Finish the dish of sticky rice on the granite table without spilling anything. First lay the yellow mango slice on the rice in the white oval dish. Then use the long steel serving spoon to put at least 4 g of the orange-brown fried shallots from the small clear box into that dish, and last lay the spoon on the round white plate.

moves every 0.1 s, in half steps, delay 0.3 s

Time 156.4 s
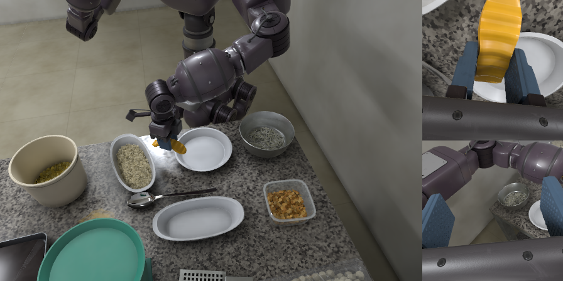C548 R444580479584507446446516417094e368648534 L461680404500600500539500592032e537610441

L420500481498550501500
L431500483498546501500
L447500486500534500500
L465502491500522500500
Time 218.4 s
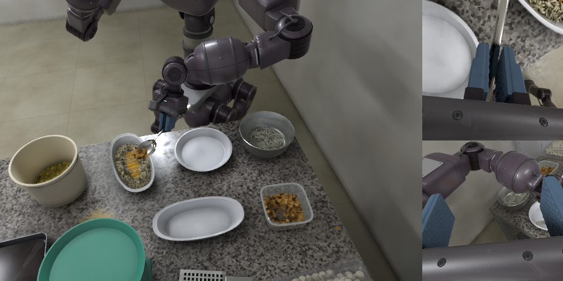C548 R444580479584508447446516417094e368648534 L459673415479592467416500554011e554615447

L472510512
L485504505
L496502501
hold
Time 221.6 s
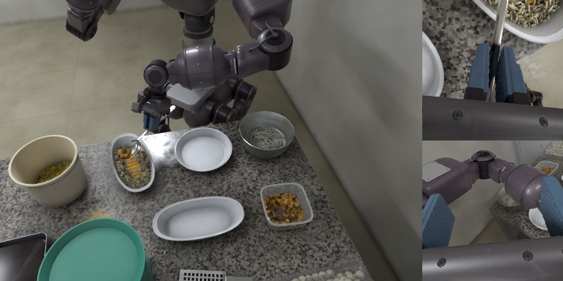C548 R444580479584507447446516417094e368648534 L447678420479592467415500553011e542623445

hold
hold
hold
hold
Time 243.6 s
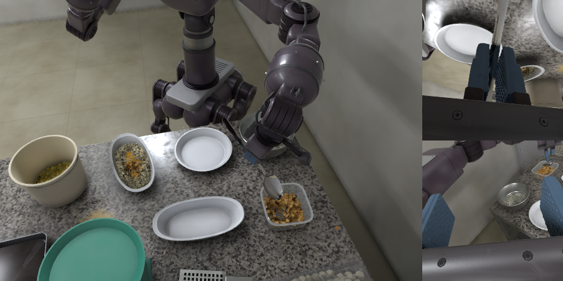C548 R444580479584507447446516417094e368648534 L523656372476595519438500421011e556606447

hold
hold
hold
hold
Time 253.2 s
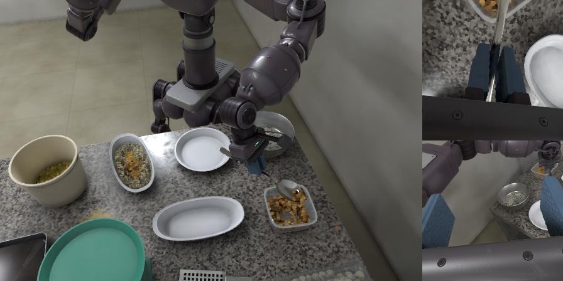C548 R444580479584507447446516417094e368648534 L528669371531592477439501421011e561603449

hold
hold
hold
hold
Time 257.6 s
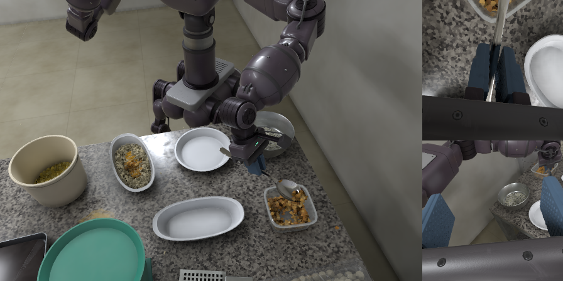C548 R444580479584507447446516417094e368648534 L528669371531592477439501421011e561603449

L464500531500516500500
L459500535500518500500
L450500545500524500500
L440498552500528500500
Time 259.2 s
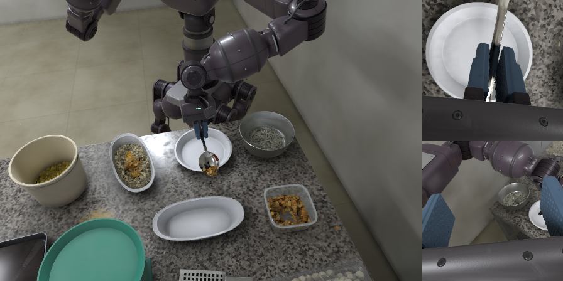C548 R444580479584507447446516417094e368648534 L488669403509592462402501479011e562603449

L441502533500532500500
L441500531501534502500
L444504528500534500500
L443508524500532500500
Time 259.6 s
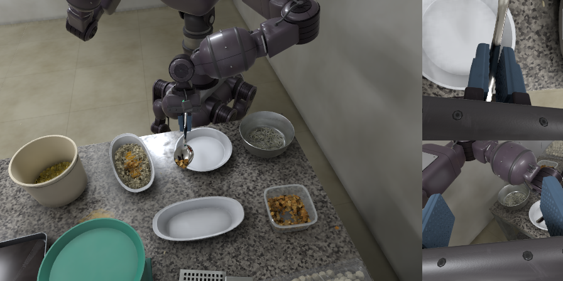C548 R444580479584507447446516417094e368648534 L475669411500592460400501503011e557604447

L442516522500530500500
L445520519498530501500
L446526516498528501500e465516491
L448528514501528502500
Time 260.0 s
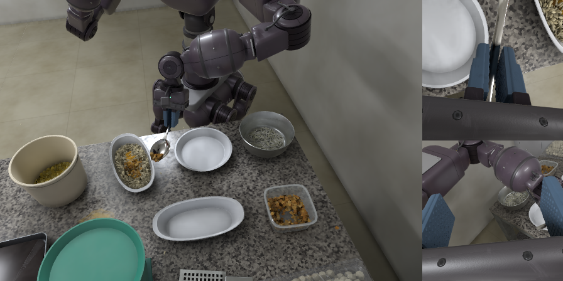C548 R444580479584507447446516417094e368648534 L464670416490592462403501526011e552607445

L453526512500524500500
L463524510500520500500
L473518507498514501500
L482510502500510500500
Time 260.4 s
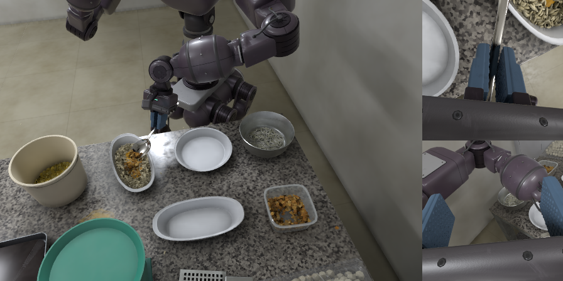C548 R444580479584507447446516417094e368647534 L453675419483592465411500545011e544611443

hold
L497500499
hold
hold
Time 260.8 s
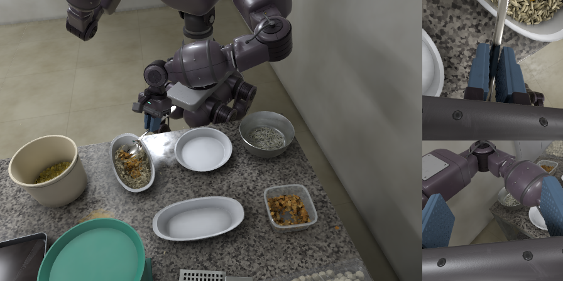C548 R444580479584507447446516417094e368647534 L448679420480592467415501553011e540614442

hold
hold
hold
hold
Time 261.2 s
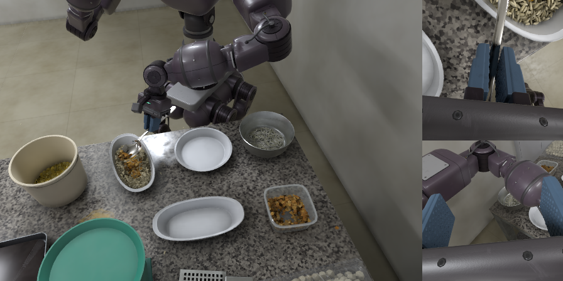C548 R444580479584507447446516417094e368647534 L447679420480592467415501553011e540614442

hold
hold
hold
hold
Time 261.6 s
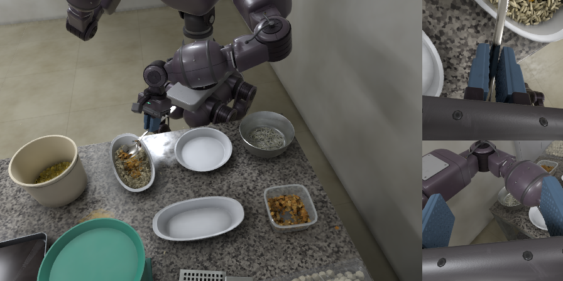C548 R444580479584507447446516417094e368647534 L448679420480592467415501553011e540614442

hold
hold
hold
hold
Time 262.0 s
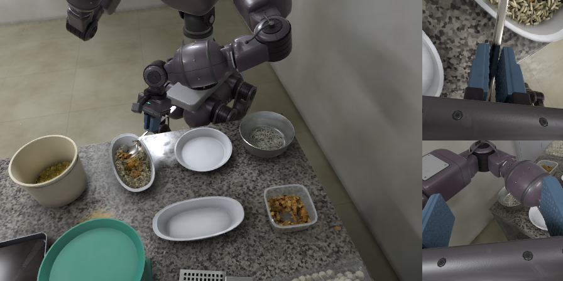C548 R444580479584507447446516417094e368647534 L448679420480592467415501553011e540614442

hold
hold
hold
hold
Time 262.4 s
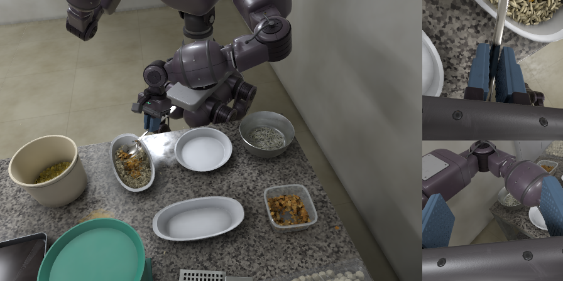C548 R444580479584507447446516417094e368647534 L448679420480592467415501553011e540614442

hold
hold
hold
hold
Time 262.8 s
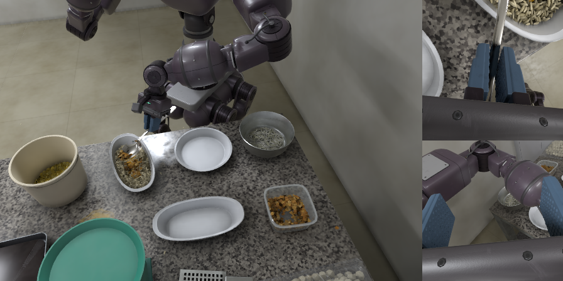C548 R444580479584507447446516417094e368647534 L448679420480592467415501553011e540614442

hold
hold
L498498505506498506500
L496496508515496514500
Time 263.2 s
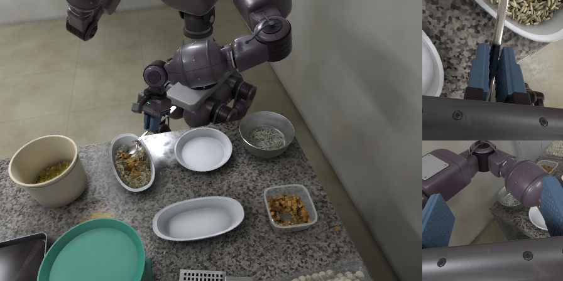C548 R444580479584507447446516417094e368647534 L448679420480592467415501553011e540614442

L495492510526494521500
L495492510534494524500
L491488510539492527500
L492488509541490528500
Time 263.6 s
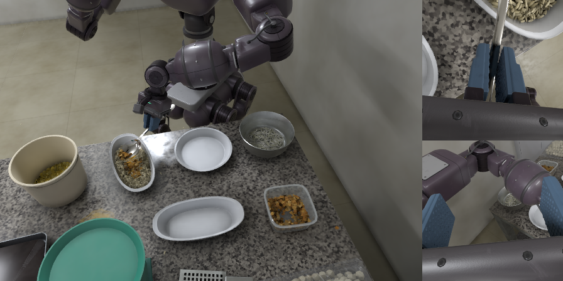C548 R444580479584507447446516417094e368647534 L447678421475593473414492551011e541614443

L492486507539490529500
L492488507539488529500
L491486503539486527500
L490486501539484527500
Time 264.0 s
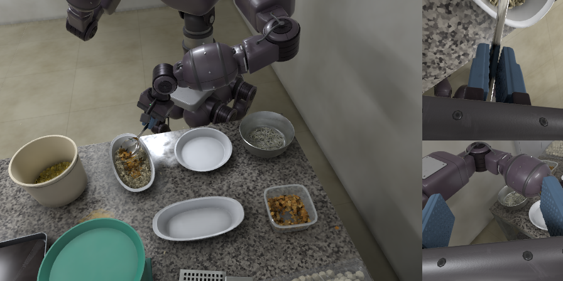C548 R444580479584507447446516417094e368647534 L445676423458591496416463540011e546615444

L492486496537482528500
L494486494538482529500
L496486493536480530500
L497486491536480530500
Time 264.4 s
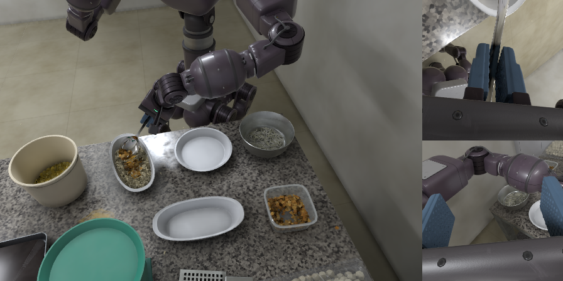C548 R444580479584507447446516417094e368647534 L443673424441579514423439518011e549620446

L501488489532478531500
L501490489529478535500
L503496490527476535500
L504496492525476536500
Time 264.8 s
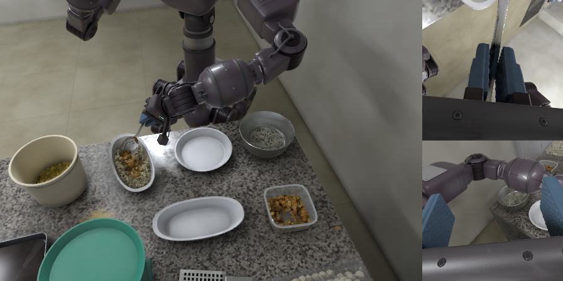C548 R444580479584507447446516417094e368647534 L443670422424560523437423490011e553627450

L508498491523474537500
L511496490523474537500
L517498488523474537500
L517498488520476535500
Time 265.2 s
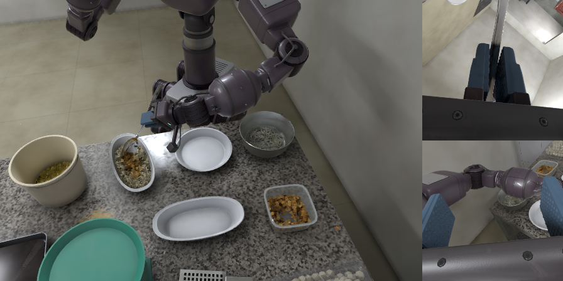C548 R444580479584507447446516417094e368647534 L443669420408535518461414467011e557638457

L516500490516482528500
L511498494511488520500
L506498498506494511500
hold
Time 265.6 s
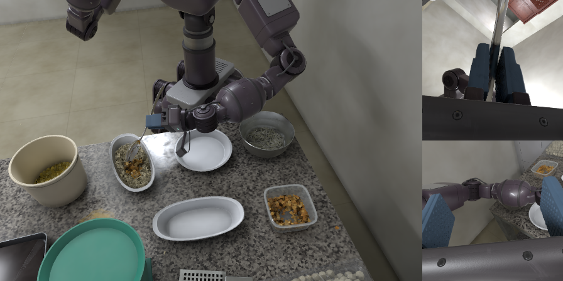C548 R444580479584507447446516417094e368647534 L446669418401510504489415449011e560653467

L498500501
hold
hold
hold
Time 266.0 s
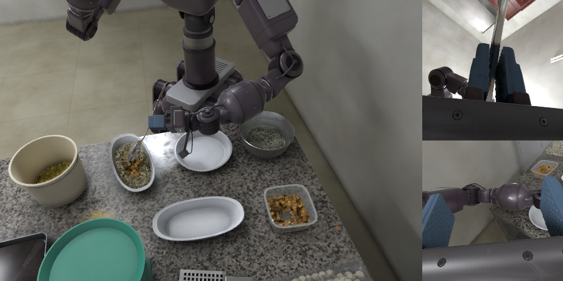C548 R444580479584507447446516417094e368647534 L448669417400503501497416446011e560658472

hold
hold
hold
hold
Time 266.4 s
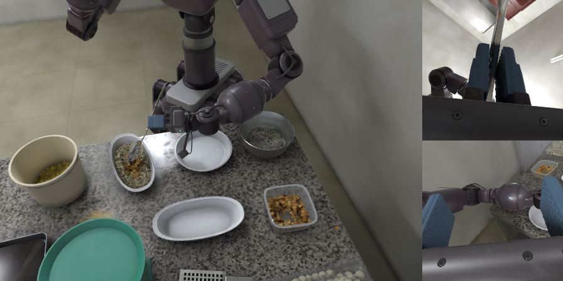C548 R444580479584507447446516417094e368647534 L447669417400503501497416446011e559658472

hold
hold
hold
hold
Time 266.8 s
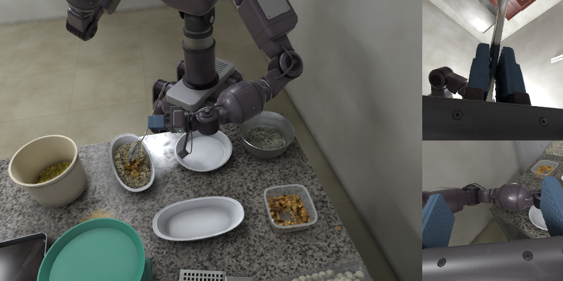C548 R444580479584507447446516417094e368647534 L447669417400503501497416446011e559658472

hold
hold
hold
hold
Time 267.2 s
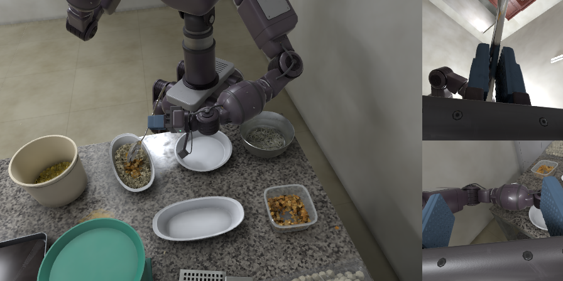C548 R444580479584507447446516417094e368647534 L447669417400503501497416446011e559658472

hold
hold
hold
hold
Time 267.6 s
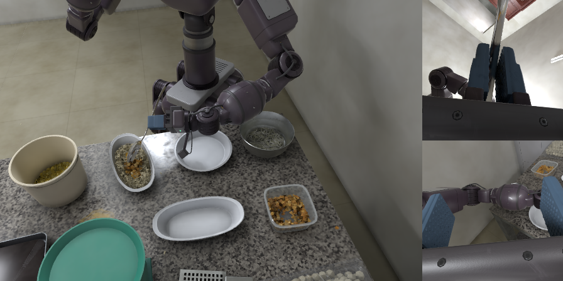C548 R444580479584507447446516417094e368647534 L447669417400503501497416446011e559658472

hold
hold
hold
hold
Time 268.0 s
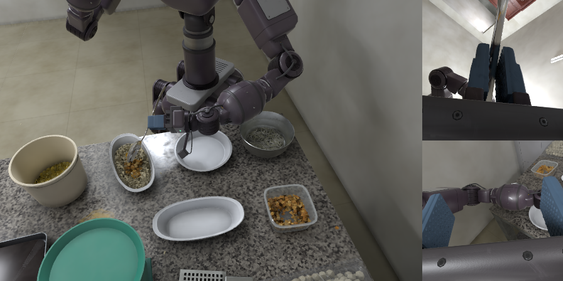C548 R444580479584507447446516417094e368647534 L447669417400503501497416446011e559658472

hold
hold
hold
hold
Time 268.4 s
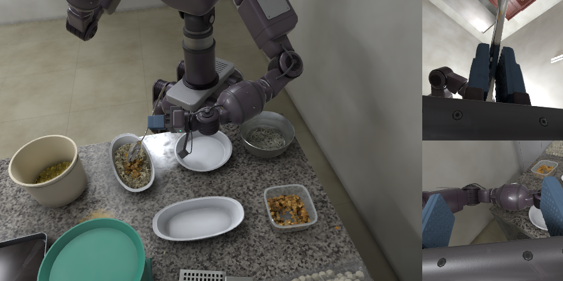C548 R444580479584507447446516417094e368647534 L447669417400503501497416446011e559658472

hold
hold
hold
hold
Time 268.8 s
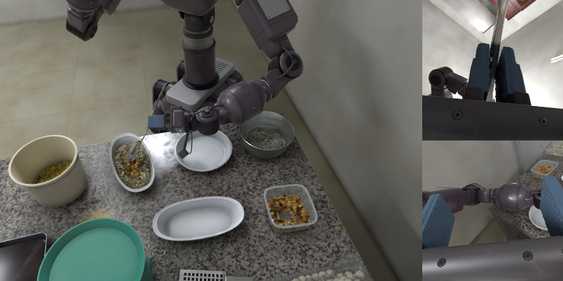C548 R444580479584507447446516417094e368647534 L447669417400503501497416446011e559658472

hold
hold
hold
hold
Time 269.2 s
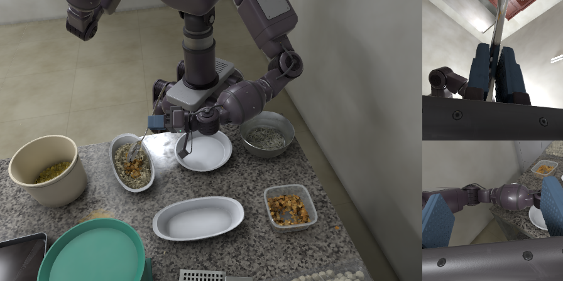C548 R444580479584507447446516417094e368647534 L447669417400503501497416446011e559658472

hold
hold
hold
hold
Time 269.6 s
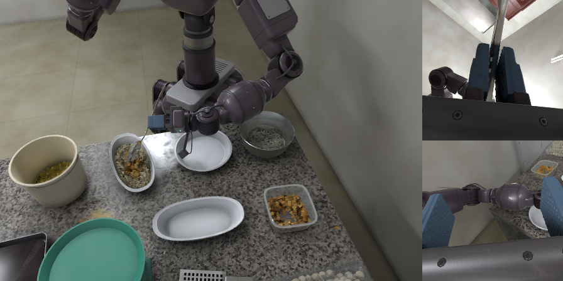C548 R444580479584507447446516417094e368647534 L447669417400503501497416446011e559658472

hold
hold
hold
hold
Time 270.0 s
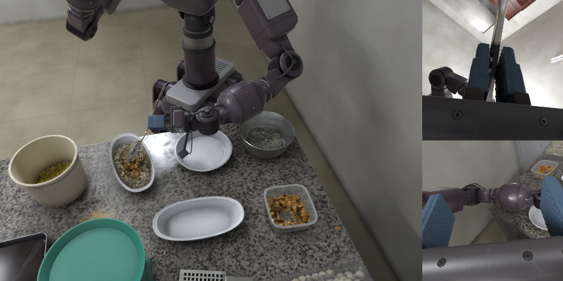C548 R444580479584507447446516417094e368647534 L447669417400503501497416446011e559658472

hold
hold
hold
hold
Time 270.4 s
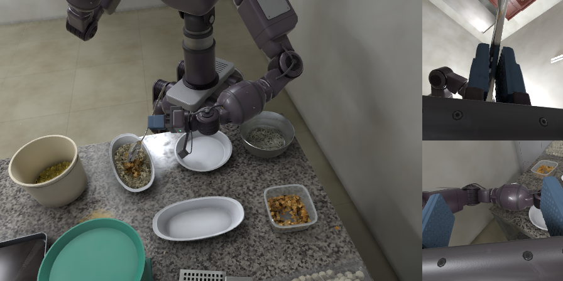C548 R444580479584507447446516417094e368647534 L447669417400503501497416446011e559658472

hold
hold
hold
hold
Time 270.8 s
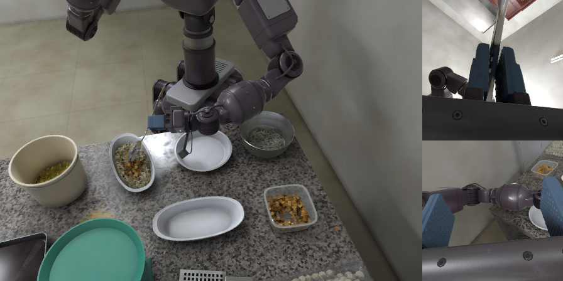C548 R444580479584507447446516417094e368647534 L447669417400503501497416446011e559658472

hold
hold
hold
hold
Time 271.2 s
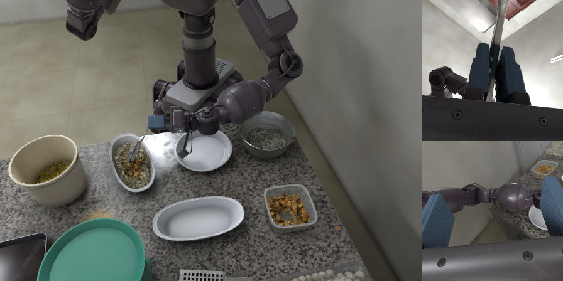C548 R444580479584507447446516417094e368647534 L447669417400503501497416446011e559658472

hold
hold
hold
hold
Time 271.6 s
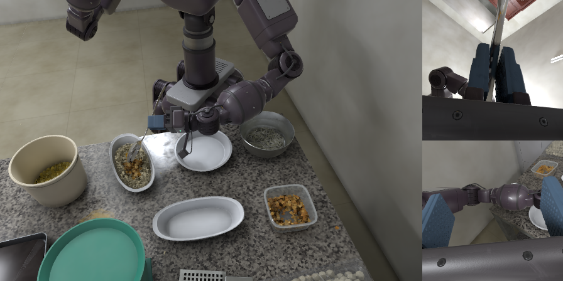C548 R444580479584507447446516417094e368647534 L447669417400503501497416446011e559658472

hold
hold
hold
hold
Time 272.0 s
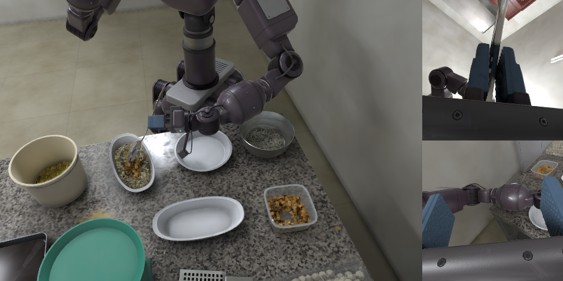C548 R444580479584507447446516417094e368647534 L447669417400503501497416446011e559658472

hold
hold
hold
hold
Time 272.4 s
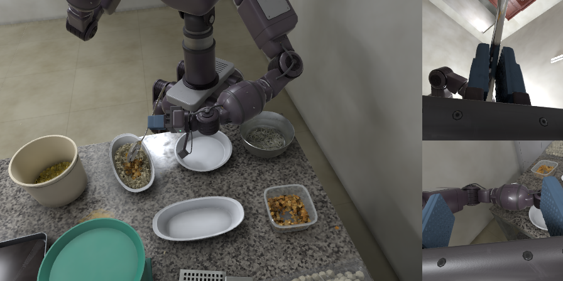C548 R444580479584507447446516417094e368647534 L447669417400503501497416446011e559658472

hold
hold
hold
hold
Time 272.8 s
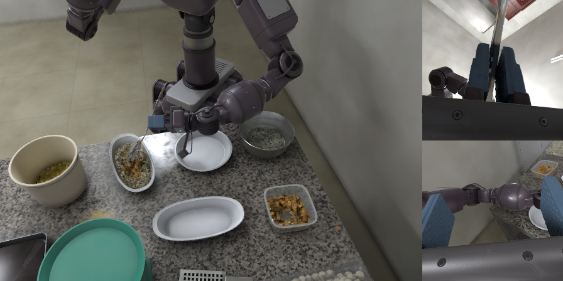C548 R444580479584507447446516417094e368647534 L447669417400503501497416446011e559658472

hold
hold
hold
hold
